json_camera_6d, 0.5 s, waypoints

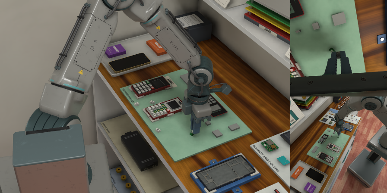R 157 99 1521, 0 77 64, 29 61 -74, 8. Base. Camera 1094, 0 -77 -64
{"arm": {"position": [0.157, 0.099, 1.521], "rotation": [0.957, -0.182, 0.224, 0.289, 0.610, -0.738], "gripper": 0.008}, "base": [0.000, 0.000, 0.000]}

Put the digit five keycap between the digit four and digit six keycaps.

{"arm": {"position": [0.081, 0.045, 1.584], "rotation": [0.791, 0.390, -0.471, -0.611, 0.501, -0.612], "gripper": 0.006}, "base": [0.000, 0.000, 0.001]}
